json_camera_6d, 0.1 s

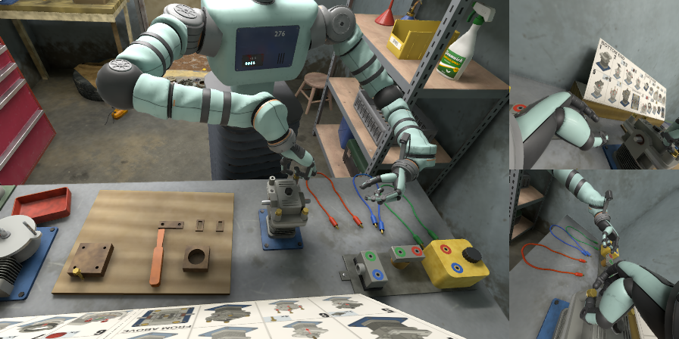R 105 20 711, -8 69 72, 96 26 -14, 9, tips 14 24 90, 15 55 91, 6 36 62. L 281 56 693, -98 20 9, -9 -72 69, 12, tips 13 -22 104, 13 -56 105, 5 -37 62. Base. Camera 678, 6 -69 -72
{"right": {"position": [0.105, 0.020, 0.711], "rotation": [0.283, -0.675, 0.681, 0.955, 0.260, -0.139], "gripper": 0.009, "thumb": [0.014, 0.024, 0.090], "index": [0.015, 0.055, 0.091], "middle": [0.006, 0.036, 0.062]}, "left": {"position": [0.281, 0.056, 0.693], "rotation": [-0.198, -0.662, -0.723, -0.086, -0.723, 0.686], "gripper": 0.012, "thumb": [0.013, -0.022, 0.104], "index": [0.013, -0.056, 0.105], "middle": [0.005, -0.037, 0.062]}, "base": [0.000, 0.000, 0.000]}

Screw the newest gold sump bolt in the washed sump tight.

{"right": {"position": [0.108, 0.020, 0.710], "rotation": [-0.151, -0.722, 0.675, 0.986, -0.063, 0.153], "gripper": 0.009, "thumb": [0.015, 0.025, 0.090], "index": [0.015, 0.054, 0.091], "middle": [0.006, 0.036, 0.062]}, "left": {"position": [0.281, 0.056, 0.693], "rotation": [-0.198, -0.662, -0.723, -0.086, -0.723, 0.686], "gripper": 0.012, "thumb": [0.013, -0.022, 0.104], "index": [0.012, -0.056, 0.105], "middle": [0.005, -0.037, 0.063]}, "base": [0.000, 0.000, 0.000]}
